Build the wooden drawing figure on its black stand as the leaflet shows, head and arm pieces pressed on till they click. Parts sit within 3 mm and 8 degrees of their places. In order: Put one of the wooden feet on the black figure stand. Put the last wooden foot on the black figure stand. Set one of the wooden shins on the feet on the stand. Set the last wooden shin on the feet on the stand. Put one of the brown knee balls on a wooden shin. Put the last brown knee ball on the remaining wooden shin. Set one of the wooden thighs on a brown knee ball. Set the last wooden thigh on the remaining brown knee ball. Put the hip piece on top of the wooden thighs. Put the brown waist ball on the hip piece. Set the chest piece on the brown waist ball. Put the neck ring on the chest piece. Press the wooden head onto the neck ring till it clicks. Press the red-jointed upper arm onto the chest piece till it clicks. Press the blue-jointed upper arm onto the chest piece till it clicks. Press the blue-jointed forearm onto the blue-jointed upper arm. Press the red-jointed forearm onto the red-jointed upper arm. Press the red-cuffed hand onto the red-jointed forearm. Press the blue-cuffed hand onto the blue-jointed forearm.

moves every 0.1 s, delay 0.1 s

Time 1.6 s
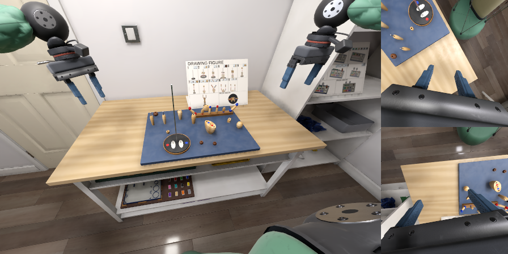C541 R598553373500600500404500471110e675500273 L411560355520597487444500417052e319520269

L492501492499497499500
L497499496500499500497
L499499498500500500497
L499499499500500500497
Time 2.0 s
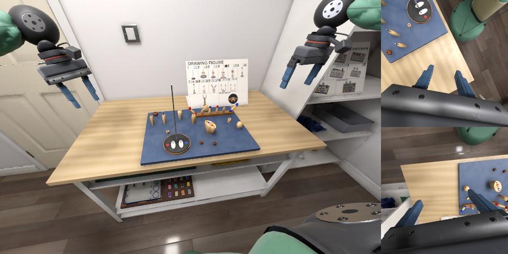C541 R598553373500600500404500471110e675500273 L408561352522597487447500415052e316522263

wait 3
R500498498
hold
L499498498
L499497497
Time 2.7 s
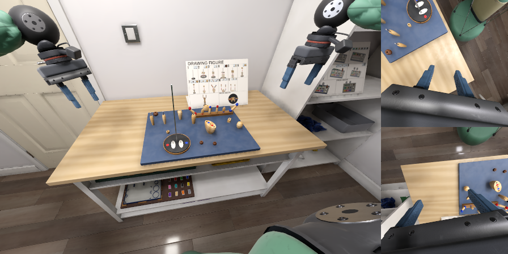C541 R598553373500600500404500471110e675500272 L408561353522597486447500415049e316522263

hold
hold
hold
L499500500
L499500501501501500500
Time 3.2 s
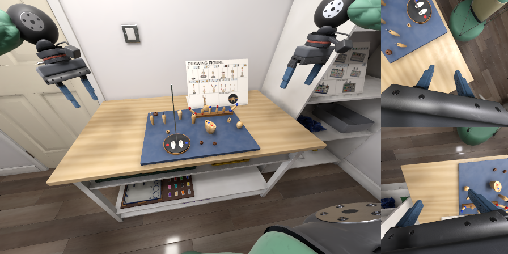C541 R598553373500600500404500471110e675500272 L408560352522597486447500415049e316522263

L499500503503502500500
L499501507506503500500
L499502510508504500500e500501502
L498502513510505500500e500501501
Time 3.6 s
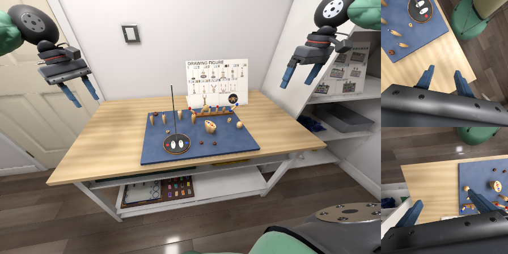C541 R598553373500600500404500471110e675500272 L408561354522597490445504417049e316523263

L498501517513506500500e500502501
L497501520515507500500e499504500
L497500523517509501500e499504500
L496499525519510502500e499505500
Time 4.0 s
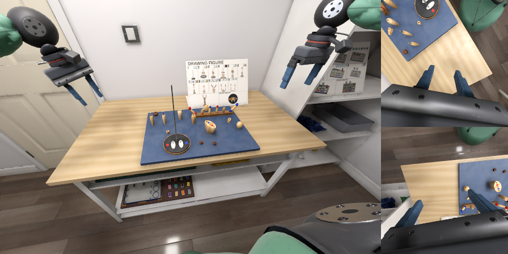C541 R598553373500600500404500471110e675500272 L407562362521598506437518424049e315523262

L496496528521512503500e499505500
L496493531523514505500e499505501
L497490532525515506500e498507500
L497487532527516508500e497507498
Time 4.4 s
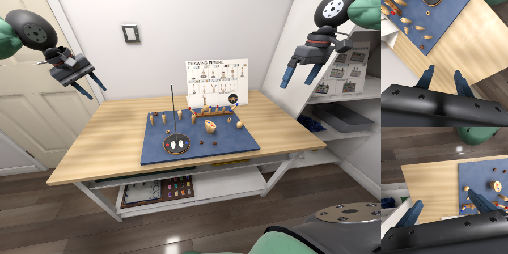C541 R598553373500600500404500471110e675500272 L406561375520593531424535445049e314525261

L497482531529518510500e497506496
L498477531531520513500e498506497
L500473528531520515500e498507498
L503469525532521518500e497508498
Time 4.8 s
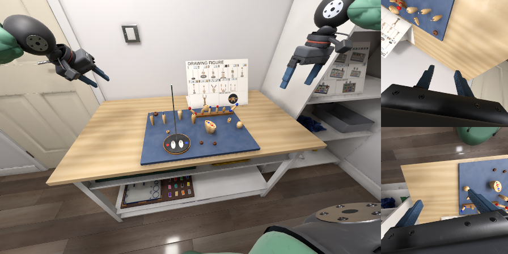C541 R598553373500600500404500471110e675500272 L405554389520576562408537484049e313527259

L506465520533521520500e497507497
L508463515535521522500e497508496
L511461510536522525500
L515461503536522528500
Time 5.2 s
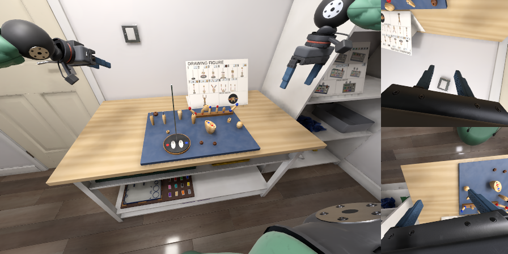C541 R598553373500600500404500471110e675500272 L407540399526546585404505526049e312529257

L519461496537522530500
L523463489539521532500
L525468482539520532500
L527474475538520533500
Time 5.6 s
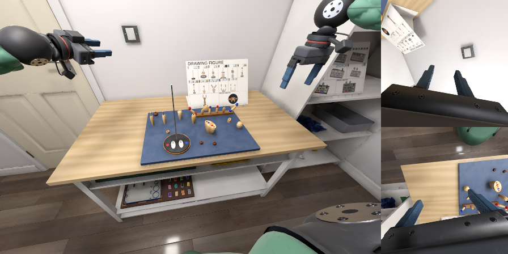C541 R598553373500600500404500471110e675500273 L416524398542512590428445541049e310533254

L528479468539519534500
L529486464539519534500
L528495462539518534500
L527502459538519533500
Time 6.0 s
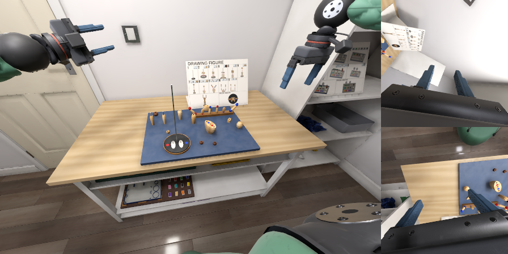C541 R598553373500600500404500471110e675500273 L428516386566491574477403509049e309535251

L524509459537519532500
L520515460535519530500
L515520463532519529500e499508501
L509523467528519528500e500506503
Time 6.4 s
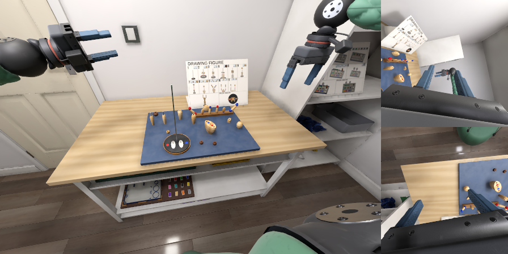C541 R598553373500600500404500471110e675500273 L439519369587494548519412456049e308537249

L503527471524519527500e500504503
L497528477520518526500e502503507
L492528482517517525500e501504507
L487529486514515524500e502501507
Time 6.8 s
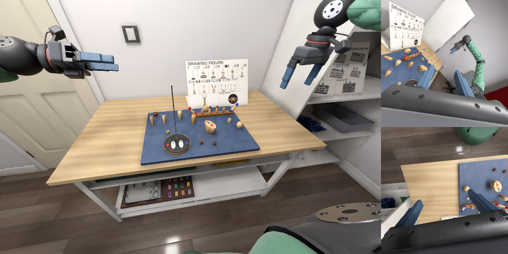C541 R598553373500600500404500471110e675500273 L441531357595518525531447421049e308539249

L483529490512513524500e502500507
L480526493510511523500e502500507
L477525496508510522500e502499507
L475523497507509521500e502501507
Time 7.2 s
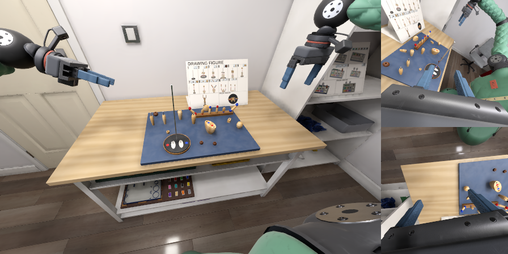C541 R598553373500600500404500471110e675500273 L434544353587548513527474407049e308539250

L475520499506507519500e502500506
L475518500504506518500e501502506
L476514500504506517500e502502508
L477512500503505515500
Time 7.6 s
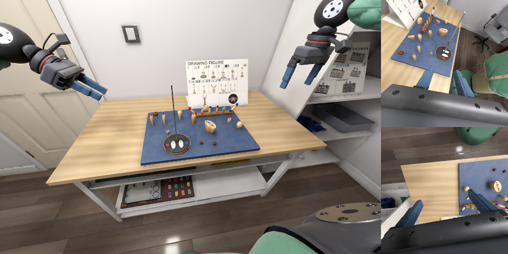C541 R598553373500600500404500471110e675500273 L423553353571570509522490403049e308539251

L479509500502503513500
L481507501502502511500e501500504
L484505501501502509500e501504506
L487504500501502507500
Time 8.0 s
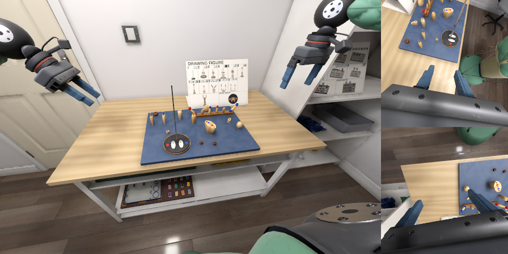C541 R598553373500600500404500471110e675500273 L414558354556582508517498402049e308539251

L491502500501501505500
L494500499501501503500
hold
hold
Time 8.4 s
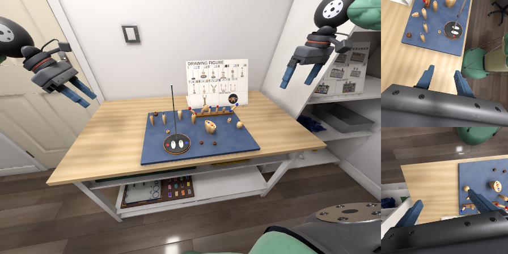C541 R598553373500600500404500471110e675500273 L410560354550586508515500401049e308539252

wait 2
R500499501502499500500
R501500503503498500500
R501500505505497500500e500502504
R501501508507496500500e500502503
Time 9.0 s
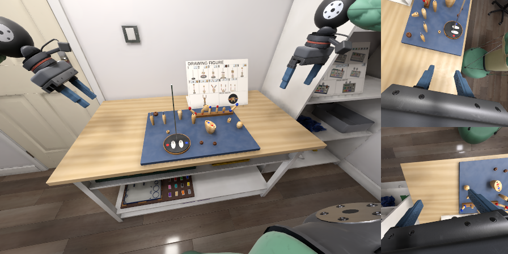C541 R599554374500600502405500470110e676501272 L410560354550586508515500401049e309539252

R502501511508495500500e501505504
R502502514509493499500e503508504
R502502516511492499500e503509504 L499499499
R502501518513490499500e504510502
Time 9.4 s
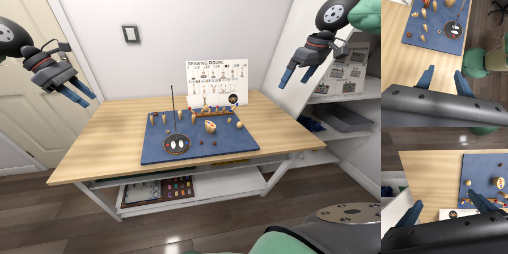C541 R599555380500599513407505463110e677502272 L410560354550586508515500401049e308539252

R502499520515489498500e505512501
R502497522517488497500e505514502
R500496524518486496500e506515502
R498494525520484496500
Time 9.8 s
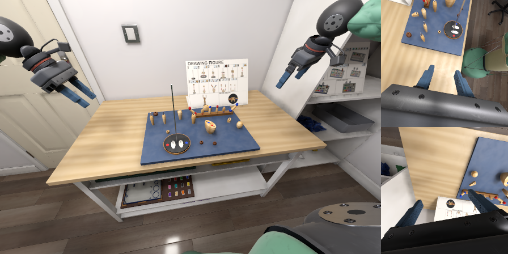C541 R601555389498594534415517450110e679507270 L410560354550586508515500401049e308539252

R496492525521484495500
R494488526522482493500
R491485525523481491500e506520505
R488481523525480490500e506524506
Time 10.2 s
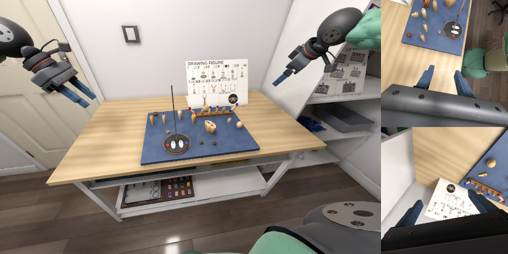C541 R599553401493580560432540439110e681514269 L410560354550586508515500401049e308539252

R485478520526480489500e506524506
R481474518527480488500e506524507
R479470516528480489500e505525508
R477468512528481490500e504525509
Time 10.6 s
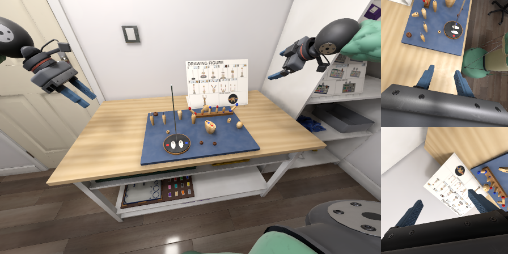C541 R593544411483554582460572444110e684522269 L410560354550586508515500401049e308539252

R475465508528482491500e504525510
R474463504528483492500e503524512
R473463500527483493500e503525513
R472464495527482493500e502524513
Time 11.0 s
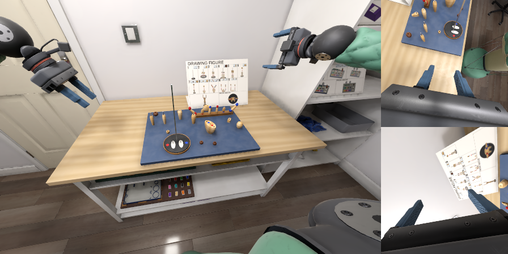C541 R583530415464522591484594471110e685531271 L410560354550586508515500401049e308539252

R471467490526482493500
R469470484526482492500
R468475479525481491500
R467480475525480490500
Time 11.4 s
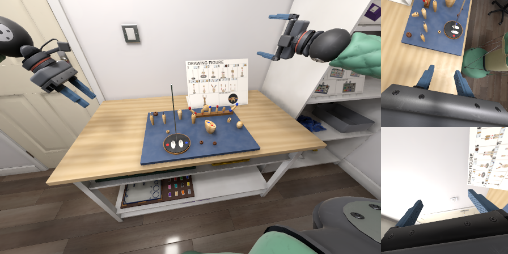C541 R570516412442493581499600507110e686539275 L410560354550586508515500401049e308539252

R467486472524481489500
R467492470524481487500e497518521
R468498468523481486500e496515521
R469505467522481485500e495512522
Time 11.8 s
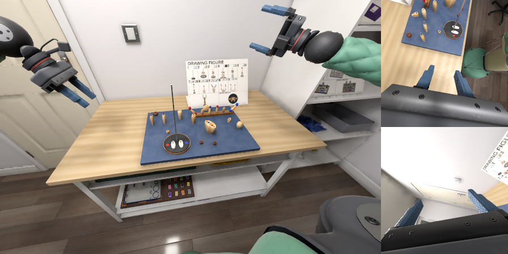C541 R556510400419480555508589544110e686546280 L410560354550586508515500401049e308539252

R473511468521481484500e495511522
R475516469520482483500e495511523
R479521470519483482500e494509521
R482525472519483481500
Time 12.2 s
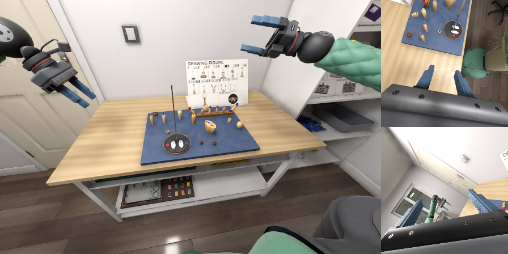C541 R544515387404489525511568573110e684551287 L410560354550586508515500401049e308539251

R486528476517483481500
R490529479515485481500
R494531482515486480500
R497530486514487480500
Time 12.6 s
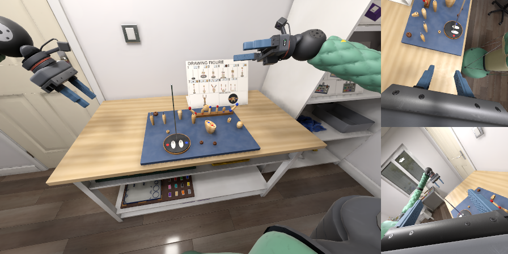C541 R538528376401514501507543590110e682552294 L410560354550586508515500401049e308539251

R501530490513488480500e492502521
R504528493512489481500e493498519 Le502499503
R506526495511490481500e493497518 Le502500503
R509525497511491481500
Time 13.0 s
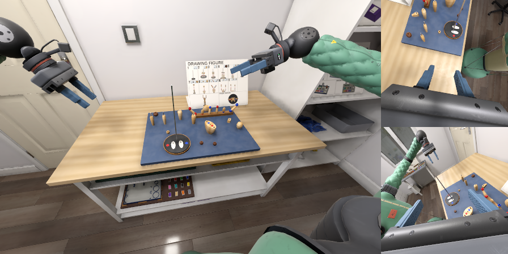C541 R538542372410542490500524597110e680554299 L410560354550586508515500401049e308539251

R511526500511491479500
R511520502509493482500
R511516502507494485500e494495513 Le502501504
R511513502507495486500
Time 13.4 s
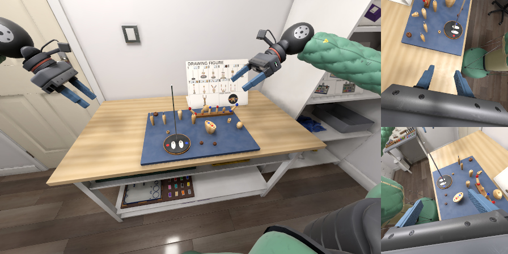C541 R542552373426566488493510599110e678553304 L410560354550586508515500401049e308539251

R512511503507495485500
R511509504505496488500
R509507504504498490500
R508505503504498492500
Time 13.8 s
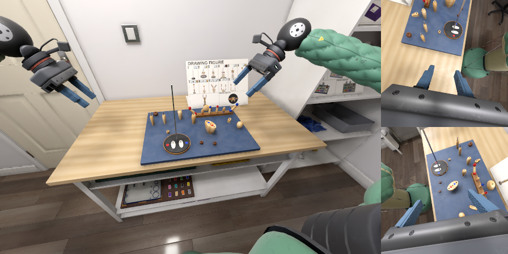C541 R547558374440580490487503599110e677551308 L410560354550586508515500401049e309539251

R506503501503498493500
R505502500502499495500
R503500500501500497500
R501500500500500498500
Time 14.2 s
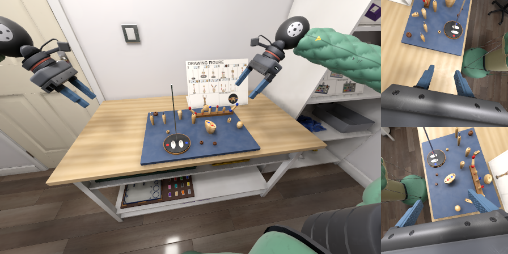C541 R551560376449586492485500599110e676550309 L410560354550586508515500401049e309539251

hold
hold
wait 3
R499497498
R499496497
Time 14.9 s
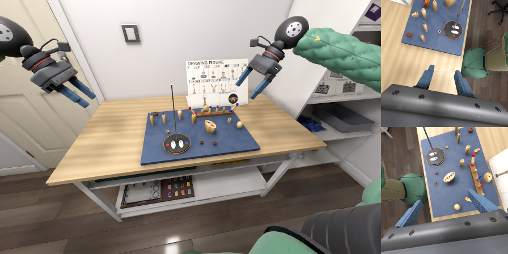C541 R551560376451587492485501599110e676550310 L410560354550586508515500401049e309539251

hold
hold
R499499499501500500491
R499501500501504498500
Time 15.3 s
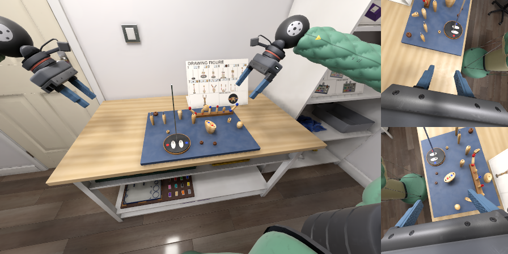C541 R551560376451587492485500599110e676550310 L410560354550586508515500401049e309539251

R499504502501509495464e497496505
R499509506500516490500e496495510
R500513509500524487462e491495516
R500518510498530485500e488495521
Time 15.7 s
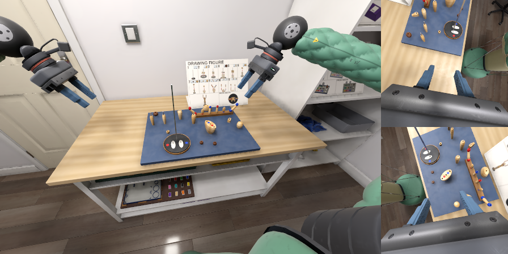C541 R551562377457590499498500600073e675549311 L410560354550586508515500401049e308539251

R500519510497533485474e486493524
R499519510496536488500
R498519509497537493500
R497521509500538498500
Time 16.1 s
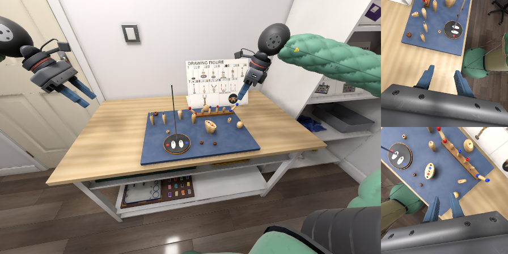C541 R551571382479597510546501589026e671547319 L410560354550586508515500401049e309539251

R497521510503538501500
R497520510506536504500
R497519511510536506497e499503502
R498518511514535505500e498502504
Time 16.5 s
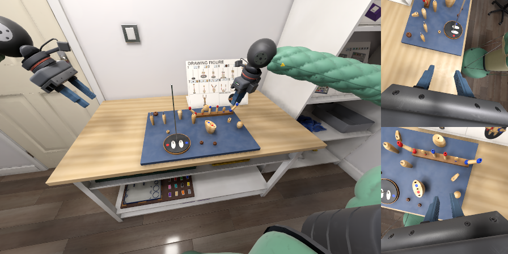C541 R550581387487597523587500550026e669548321 L410560354550586508515500401049e309539251

R499516511517534504500e494503509
R500517510519533502500e489503516
R501516510520532500500
R502517510520531497500
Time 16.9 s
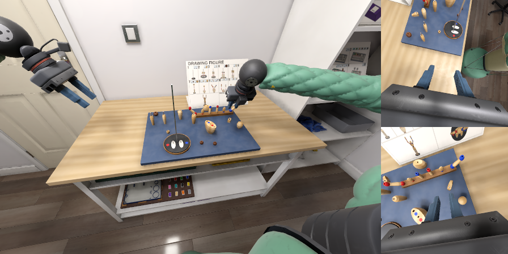C541 R549589393500587549600500500023e668549324 L410560354550586508515500401049e309539251

R503519509518529496500
R504522510512520496500
R506524511507512497500
R506519508
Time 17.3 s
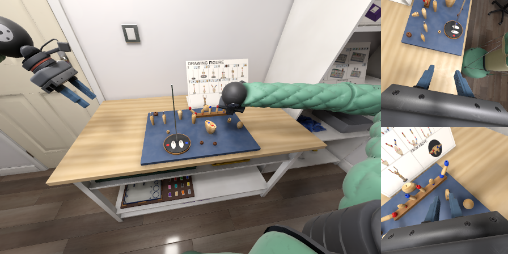C541 R551598397526573563592500461023e659552335 L410560354550586508515500401049e309539251

R503512504
R501504501
R500500500
hold
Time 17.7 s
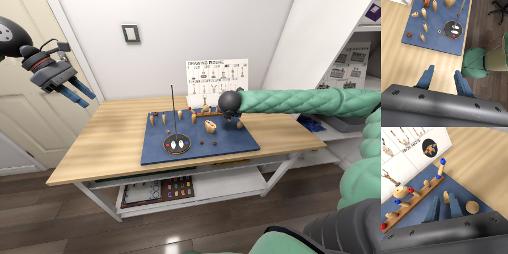C541 R552605400530571564590501457023e658555337 L410560354550586508515500401049e309539251

hold
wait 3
R501503501
R503508502
R503513503500500499500e497501503
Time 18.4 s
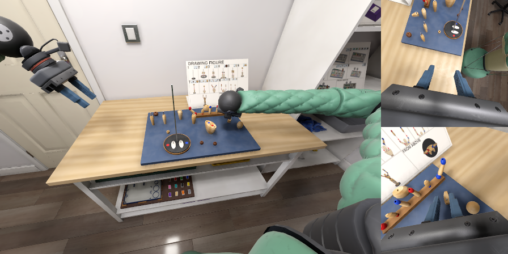C541 R553605400530571564590500457023e658555337 L410560354550586508515500401049e309539251

R503515503
R502511503
R502507501
R501503500
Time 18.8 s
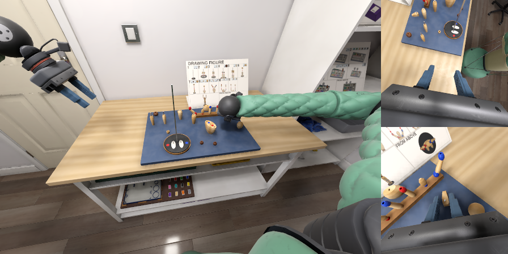C541 R554611402531570564590500457023e658556337 L410560354550586508515500401049e309539251

hold
hold
R500498499500500500477
hold
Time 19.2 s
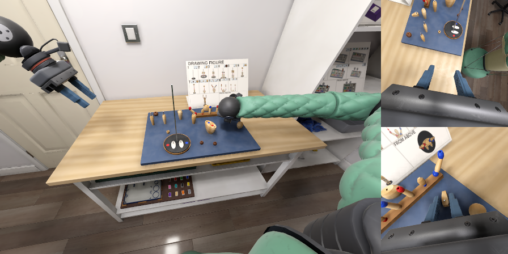C541 R554613402531570564590500457023e658556337 L410560354550586508515500401049e309539251

hold
R500499499
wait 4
R500499500
hold
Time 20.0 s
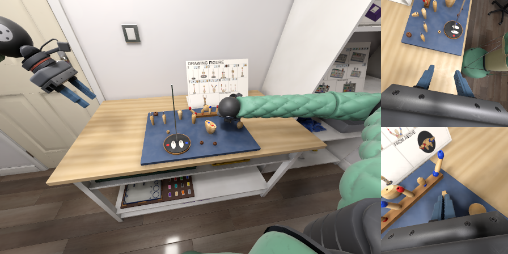C541 R554613402531570564590500457004e658556337 L410560354550586508515500401049e309539251

hold
hold
R500491499
R500481499500499500500
R499466500500492500500
